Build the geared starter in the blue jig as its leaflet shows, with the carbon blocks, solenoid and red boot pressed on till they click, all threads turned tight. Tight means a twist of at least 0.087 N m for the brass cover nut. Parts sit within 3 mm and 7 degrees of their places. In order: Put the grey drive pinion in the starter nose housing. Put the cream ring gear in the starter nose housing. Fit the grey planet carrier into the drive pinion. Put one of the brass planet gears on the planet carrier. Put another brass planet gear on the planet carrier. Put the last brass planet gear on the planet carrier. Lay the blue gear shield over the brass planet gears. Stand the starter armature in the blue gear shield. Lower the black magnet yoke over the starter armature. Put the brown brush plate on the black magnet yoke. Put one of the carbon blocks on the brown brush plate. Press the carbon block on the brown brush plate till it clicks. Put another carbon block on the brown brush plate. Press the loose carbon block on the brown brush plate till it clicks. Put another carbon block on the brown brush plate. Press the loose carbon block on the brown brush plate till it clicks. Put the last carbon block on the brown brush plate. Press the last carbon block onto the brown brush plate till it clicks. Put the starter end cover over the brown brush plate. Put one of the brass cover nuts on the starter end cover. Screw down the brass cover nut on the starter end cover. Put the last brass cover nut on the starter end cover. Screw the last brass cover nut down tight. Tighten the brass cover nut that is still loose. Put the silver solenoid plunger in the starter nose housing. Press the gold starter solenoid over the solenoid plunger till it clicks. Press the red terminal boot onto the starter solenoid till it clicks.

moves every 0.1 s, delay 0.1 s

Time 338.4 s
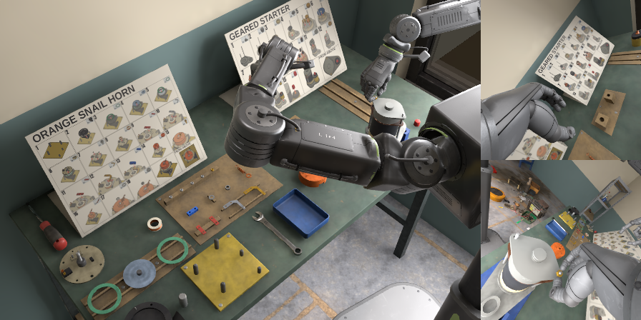C548 R593743528502600502433503426006t515526590i515553591m505536562r492533555l482533550e677681543 L519720512500600500525500403037t513486605i520436605m506436606r492466555l482468550e507666416

R501499498t500501499i501497499
Rt500499501i500501501
Rt500499500
hold
Rt499505500i500495500
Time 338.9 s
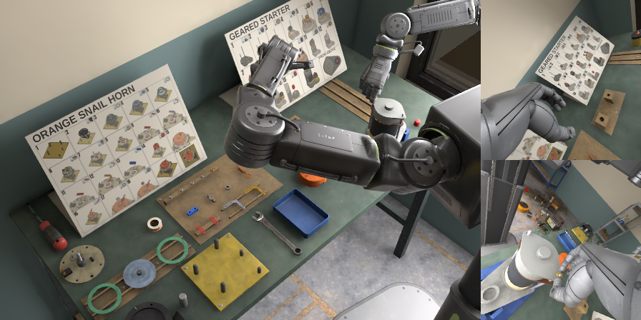C548 R593743527501600501449502414005t515526590i515552592m505536562r492533555l482533550e674683544 L519720512500600500525500403037t513486605i520436605m506436606r492466555l482468550e507666416

R500500500500502500500t500505500
R501499499500503500500
R501499499500503500500t500499500i500499500
R502499499500511500500t501502498i501496498m500500499r500500499
R502500499500523500500t501506496i502493496m500500497r500500498l500500498
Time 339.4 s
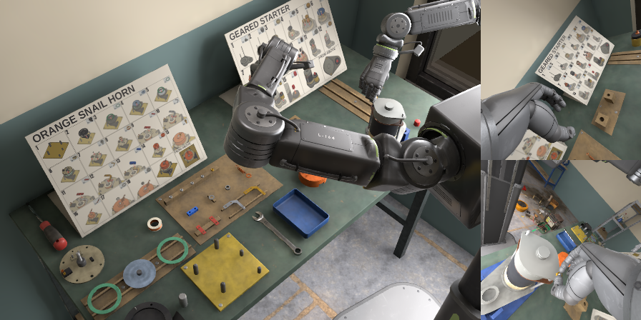C548 R592743527501600501446502416001t514529591i515549592m505536562r492533555l482533550e675683543 L518720512500600500525500403037t513486605i520436605m506436606r492466555l482468550e507666416

R502500499501535500500t501509495i502490494r500500497l501500498
R502500500501542500500m500500497e521479496
R502500500501545501500t501509496i501490494m500500497r500500498l501501498
R502500500501546501500r500500498
R502500499500546501500m500500497r500500498l500500498e504469494
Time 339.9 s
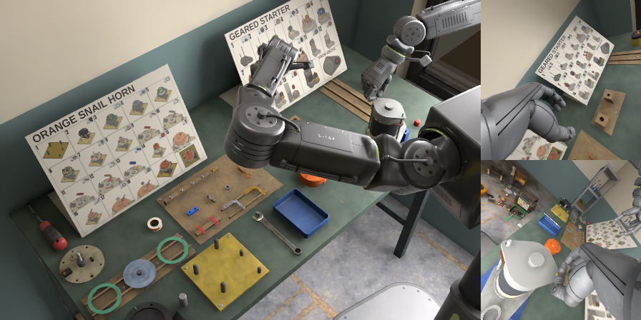C548 R593743527503600502414503449000t515530590i515548592m506536558r492533553l482533548e681676542 L519720512500600500525500403037t513486605i520436605m506436606r492466555l482468550e507667416

R503500499500545501500r500500498l500500498e504485497
R502500499500545502500
R502500499501546502500m500500498r500500498l500500498
R502500499501546502500
R501500499502546502500
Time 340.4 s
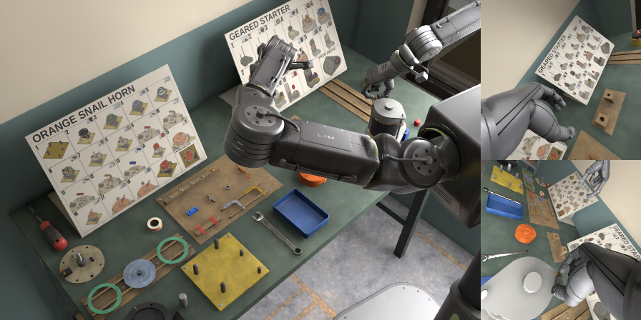C548 R593743527503600501401503513000t515530590i515549592m506536555r492533550l482534545e683671541 L518720512500600500525500403037t513486605i520436605m506436606r492466555l482468550e507666416

R501500499502546502500i502489494m500501498r500501499l500501499e475507504
R501500499502547502500e465499502
R501500499501546501500e456484497
R501500499501546501500e449473492
R502500499501538500500r500501499l500501499e454471489
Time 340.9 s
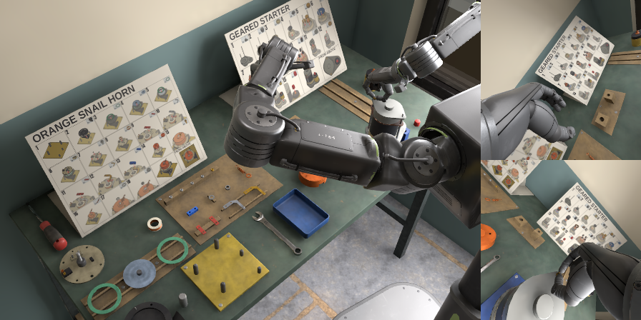C548 R593743527502600500436501577000t515530590i515549592m506537553r492534548l482534543e668669541 L519720512500600500525500403037t513486605i520436605m506436606r492466555l482468550e507666416

R502500500502525500500e467477490
Rt500504498i501494497e481484492
R502500500501503500500t500501500i499500500r500499501l500499501
R502500500500489500500t500499500i500501500l500499501e506491498
R502500501499469499500t500498500i500502500
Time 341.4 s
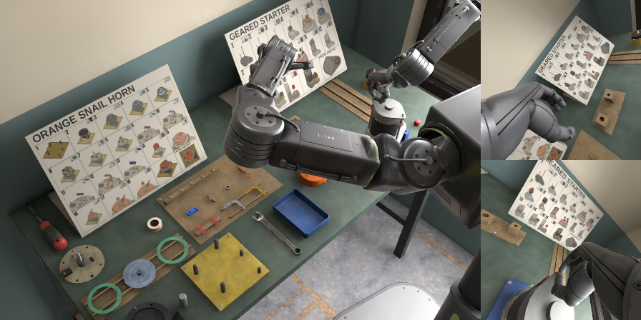C548 R593743527502600501460499592001t515530590i515548592m506537553r492535547l482535543e660663539 L518720512500600500525500403037t513486605i520436605m506436606r492466555l482468550e507666416

R502500501499452499500t500497500i500503500e539493502
R502500501499442499500t500496500i500503500e549503504
R502499500499439500500t500495500i500504500e548511504
R501499500498437500500t500497501i499504500m500499502r500500501l500500501e542517504
R500499500498440501500m500500505r500500503e525508501
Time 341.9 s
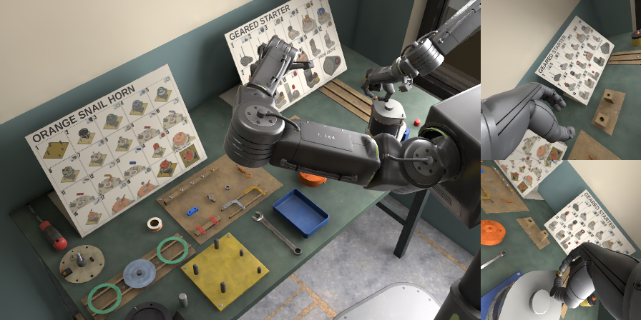C548 R594743527504600501409503542008t515525590i515553592m506537553r492534548l481534544e677663540 L519720512500600500525500403037t513486605i520436605m506436606r492466555l482468550e507666416

R498498501499446502500m500500505r500499503l501499504e513508501
R497497502499452502500i500500499m500500505r500501504e509524505
R497497500499451502500m500500505r500501503l500500503
R499498499498446501500t500501500i500498500m500500505r500500504l500499503
R500499498498440501500t500502499i500498499m500500503
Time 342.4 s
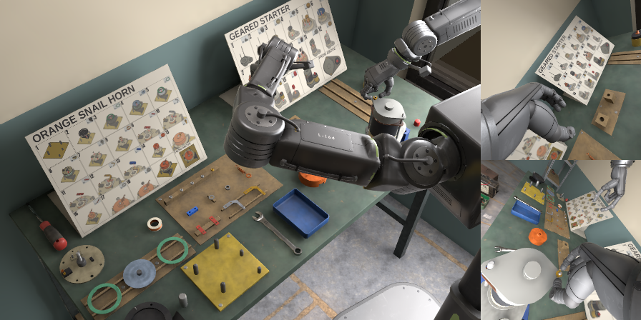C548 R593743528503600502404504473009t515524591i515555591m506537559r492534553l482533547e682670541 L518720512500600500525500403037t513486605i520436605m506436606r492466555l482468550e507666416

R501499497497438500500t500501500i500499500
R500499496497452501500t500502499i500498499
R500499497498472501500t500505498i501495498m500500498r500501498l500501499
Rt500499500i500500501m499500500r500500499l501500499
Rt500499501i500501501r499500500l500500501
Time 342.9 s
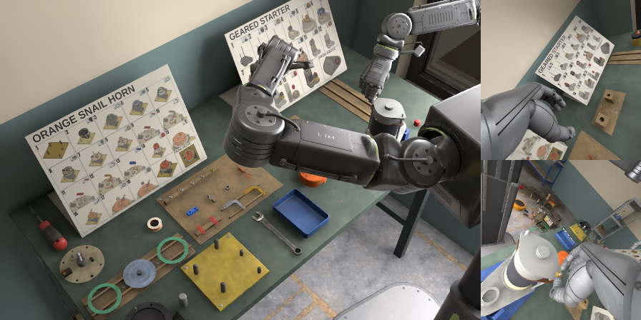C548 R592743527501600501448501414003t515528589i515551590m506537561r492534555l482533549e674684544 L518720512500600500525500403037t513486605i520436605m506436606r492466555l482468550e507666416

Rm500500501
Rm500500501r500500501l500500501
Rt500503500i500496500
R501499499500504500500t500505500i500495500
R501499499501506500500t500505500e502496500
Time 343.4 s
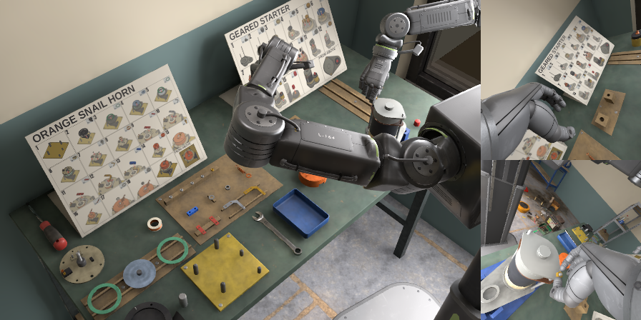C548 R592743527501600501448501414003t515528591i515550592m505537562r492534555l482533550e674684544 L518720512500600500525500403037t513486605i520436605m506436606r492466555l482468550e507666416

R502499499501507500500i501495500
R502500499501509500500t500498499i500499499
R502500499500520500500t501502498i501496498m500500499r500500499l500500499
R502500499500532501500i501496497m500500498r500500498l500500498e518488498
R502499500501541501500t501504499i501495498m500500497
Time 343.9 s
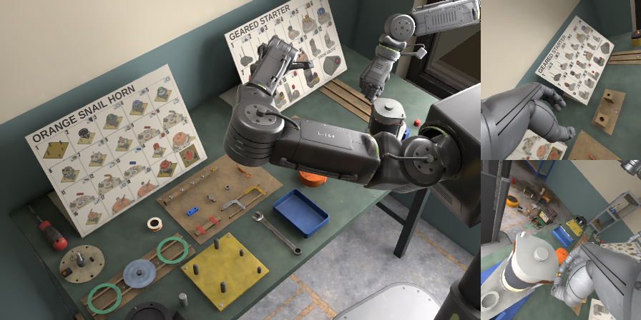C548 R593743527502600502430503428001t515529590i516548592m505537562r492534555l482533549e678681543 L518720512500600500525500403037t513486605i520436605m506436606r492466555l482468550e507665416

R503499500501544501500i501494498r500500497l501500498
R502500499501545501500t500505498i501493497m500500497l501501498e508464493
R503500499500545501500t500505498r500500498e504466493
R503500499500545501500t500506497i501492495m500500497r500500498l500500498e502481495
R502500499500545502500i502491495l500500498
